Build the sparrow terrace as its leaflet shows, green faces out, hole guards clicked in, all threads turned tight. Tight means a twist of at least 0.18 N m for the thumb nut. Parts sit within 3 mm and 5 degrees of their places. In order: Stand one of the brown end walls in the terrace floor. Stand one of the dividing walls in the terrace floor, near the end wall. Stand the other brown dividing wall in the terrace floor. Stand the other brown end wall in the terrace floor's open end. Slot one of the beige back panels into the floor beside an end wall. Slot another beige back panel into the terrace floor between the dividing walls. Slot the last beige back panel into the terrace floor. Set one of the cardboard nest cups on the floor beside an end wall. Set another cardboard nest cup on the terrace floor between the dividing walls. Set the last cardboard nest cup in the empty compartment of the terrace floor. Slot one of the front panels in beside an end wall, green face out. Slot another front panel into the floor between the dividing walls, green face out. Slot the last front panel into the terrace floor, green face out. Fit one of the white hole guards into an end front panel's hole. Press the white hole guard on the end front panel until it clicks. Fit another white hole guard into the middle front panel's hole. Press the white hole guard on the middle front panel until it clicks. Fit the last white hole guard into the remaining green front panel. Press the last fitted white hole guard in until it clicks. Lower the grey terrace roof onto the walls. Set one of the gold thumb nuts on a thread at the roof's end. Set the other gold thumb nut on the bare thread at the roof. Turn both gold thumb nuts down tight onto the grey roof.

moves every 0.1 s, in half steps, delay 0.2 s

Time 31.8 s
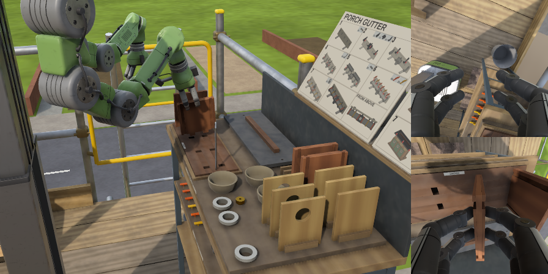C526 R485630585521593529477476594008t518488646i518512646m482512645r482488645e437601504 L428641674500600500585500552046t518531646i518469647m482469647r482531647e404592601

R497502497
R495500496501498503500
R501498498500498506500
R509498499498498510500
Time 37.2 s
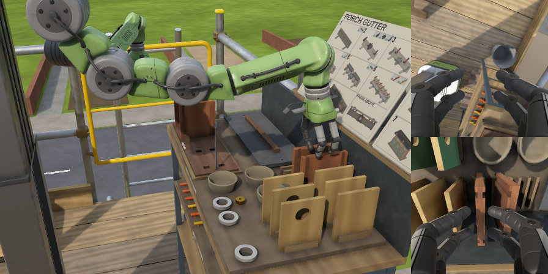C526 R573628492516599504476500597025t518480647i518521646m482520646r482480646e486577481 L428641673500600500585500552046t518531646i518469647m482469647r482531647e404592601

hold
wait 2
R498500499
hold
hold
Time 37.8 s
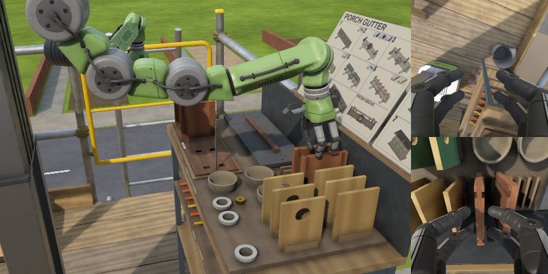C526 R573628492517598504476500597025t518480647i518521646m482520646r482480646e486577481 L428641674500600500585500552046t518531646i518469647m482469647r482531647e404592601

hold
R496514498
R496530498t500503500i500498500m500498500r500502500
R496536498t500505500i500492500m500495500r500504500
R499530497t500505500i500496500
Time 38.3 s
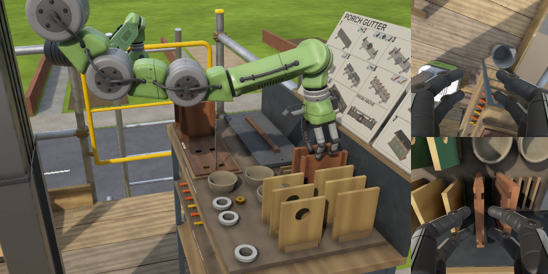C526 R573630493517599504476500597024t518480647i518520646m482520646r482480646e486577481 L428641674500600500585500552046t518531646i518469647m482469647r482531647e404592601

R499518497t500505500i500495500m500495500r500504500
Rt500505500i500495500m500495500r500504500
Rr500504500
Rt500500499i500501500m500500499r500504501
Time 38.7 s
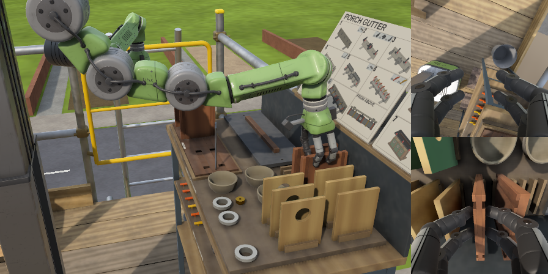C526 R573635493517599504476500597013t518486647i518515647m482515647r482484646e486580481 L428641674500600500585500552046t518531646i518469647m482469647r482531647e404592601

Rt500516493i500479490m500479490r500520491
Rt500528484i500462476m500463477r500536478
Rt500530483i500459473m500460474r500538474
Rt500526485i500462476m500463477r500534478
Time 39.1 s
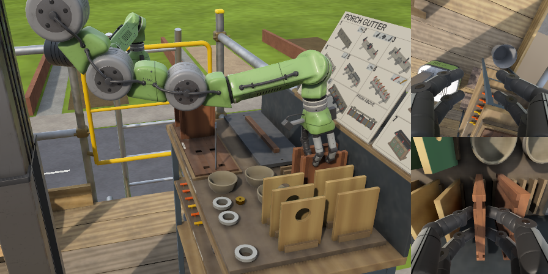C526 R573635493517599504476500597010t518488646i518514646m482513646r482488646e486580481 L428641674500600500585500552046t518531646i518469647m482469647r482531647e404592601

Rt500524486i500465479m500466479r500532480
R496492498t500523487i500467480m500467481r500530482
R496468498t500522488i500468481m500468482r500529482
R496438498
R494412498503500499500r500529483
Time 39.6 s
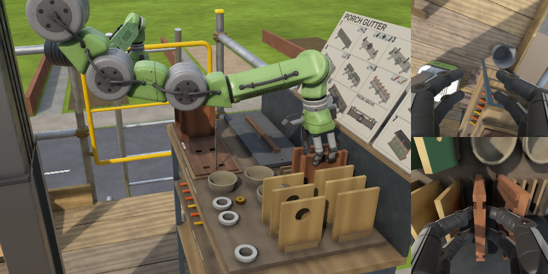C526 R573635493517599504476500597008t518489646i518513646m482513646r482488646e485580481 L428641674500600500585500552046t518531646i518469647m482469647r482531647e404592601

R486402496503502499500
R471390497503504499500
R456386501503504497500
R444398516505502498500
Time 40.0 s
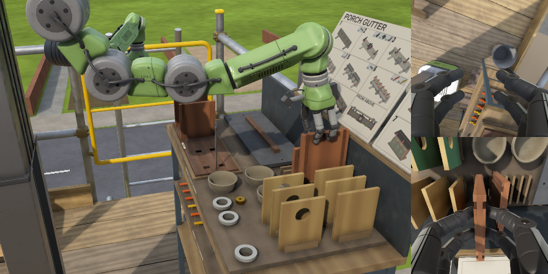C526 R571616492518598505477499597009t518489646i518513646m482513646r482488646e485575481 L428641674500600500585500552046t518531646i518469647m482469647r482531647e404592601

R435418531507502499500
R428452554509502499500
R424486574513502501500
R421516586512500503500
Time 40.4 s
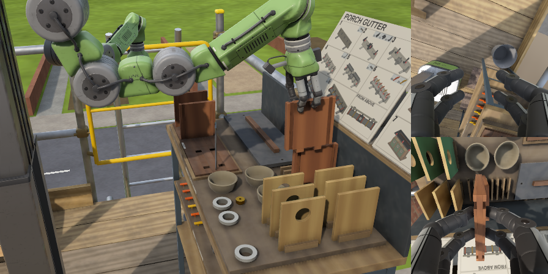C526 R557596499521597510479495598009t518489646i518513646m482513646r482488646e476571482 L428640673500600500585500552046t518531646i518469647m482469647r482531647e404592601

R419534590510500502500
R418544589508500501500
R416546587508500501500
R415546584508500501500e439546516
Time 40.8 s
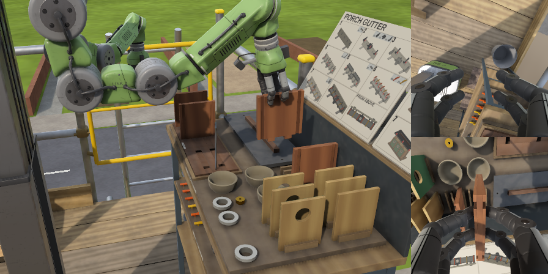C526 R541602518521596516480488597009t518489646i518513646m482513646r482488646e464581487 L428641674500600500585500552046t518531646i518469647m482469647r482531647e404592601

R414548581508500501500
R411548578508498501500
R411548574507498499500
R409550568507498499500
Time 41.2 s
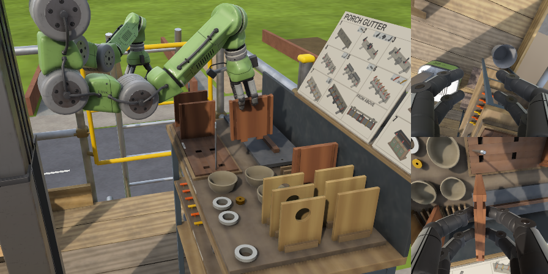C526 R525611534521596521480483597009t518489646i518513646m482513646r482488646e454589490 L427641674500600500585500552046t518531646i518469647m482469647r482531647e404592601

R406552565508498501500
R406552559508496501500
R409548551507496499500
R428538537
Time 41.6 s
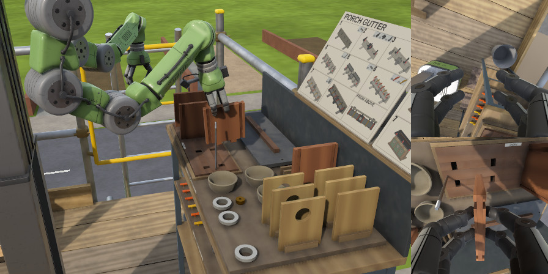C526 R505622549521594525479479595009t518489646i518513646m482513646r482488646e441599490 L428641674500600500585500552046t518531646i518469647m482469647r482531647e404592601

R449528524504498500500
R474514511
R490504502
hold
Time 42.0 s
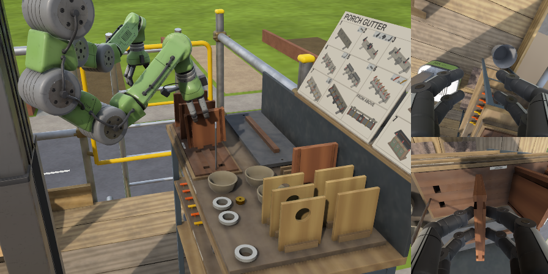C526 R492630557522593529477476594009t519489646i518513646m482513646r482488646e433605487 L427641674500600500585500552046t518531646i518469647m482469647r482531647e404592601

hold
R502506496502498501500
R502514496504496502500
R500514496
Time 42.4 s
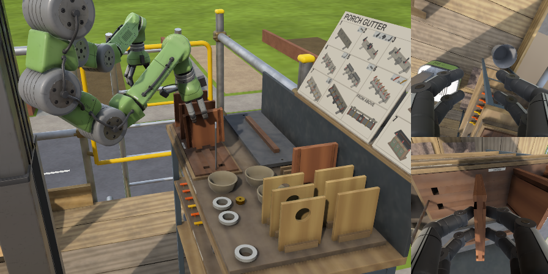C526 R491630557521593529477476594009t519489646i518513646m482513646r482488646e432605487 L428641674500600500585500552046t518531646i518469647m482469647r482531647e404592601

R500506496
R495502496
R495500496499498502500
R501500498498498506500
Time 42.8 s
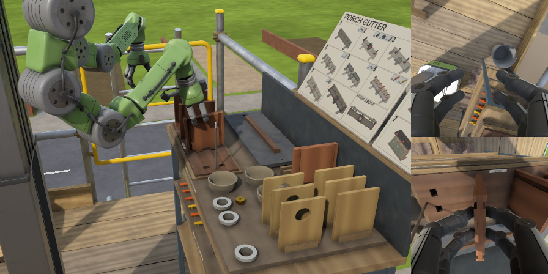C526 R492633557520593531476474594009t518489646i518513646m482513646r482488646e432606486 L428641674500600500585500552046t518531646i518469647m482469647r482531647e404592601

R510498502498498510500
R514500502496496514500
R515500500496496514500
R510498496
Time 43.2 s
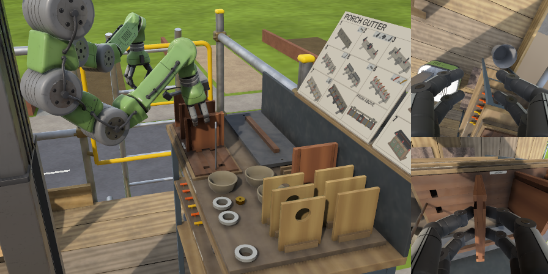C526 R493633558515594529475475594009t518489646i518513646m482513646r482488646e434606487 L427641674500600500585500552046t518531646i518469647m482469647r482531647e404592601

R504496491
R500496496494500498500
R497496507489500495500
R493496523481500494500
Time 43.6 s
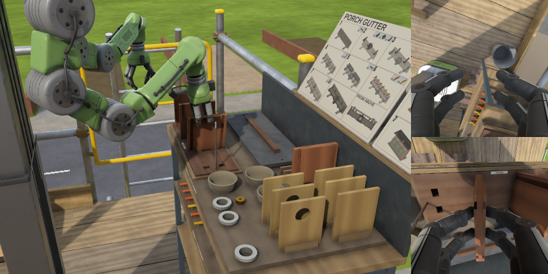C526 R495633557510596528475475594009t518489646i518513646m482513646r482488646e437604490 L428641674500600500585500552046t518531646i518469647m482469647r482531647e404592601

R491498531474500494500
R491498533474500494500
R491502527481500494500
R493502517488500497500
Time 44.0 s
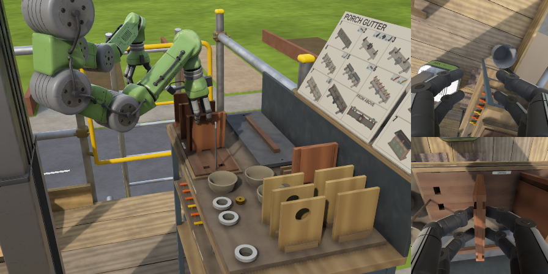C526 R494633562514598513475491596009t519489646i518513646m482513646r482488646e440601496 L427641674500600500585500552046t518531646i518469647m482469647r482531647e404592601

R495504507494500498500
R498506499
R499508497
hold
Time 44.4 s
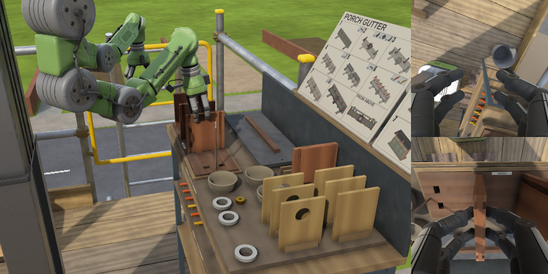C526 R493634565516599505474499597009t519489646i518513646m482513646r482488646e441598502 L428641674500600500585500552046t518531646i518469647m482469647r482531647e404592601

hold
Rt500517492i500474487m500475488r500523488
Rt500506498i500491497m500491497r500508497
R499498497t500499500i500501500m500501500r500499500
